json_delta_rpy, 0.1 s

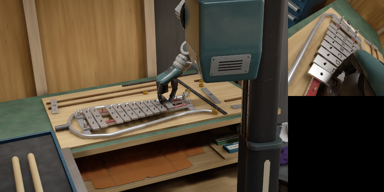R 123 -445 53, 9 0 -100, 96 25 9, 10, tips 15 29 124, 15 64 126, 7 45 62, -10 42 56, -22 42 51. Base. Camera 330 1115 692, -7 -93 -37, -99 10 -5

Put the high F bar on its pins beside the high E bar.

{"arm": {"grip": 0.00, "thumb": {"thumb_x": 0.0, "thumb_y": -6.0, "thumb_z": 2.0}, "index": {"index_x": -1.0, "index_y": 7.0, "index_z": 2.0}}}
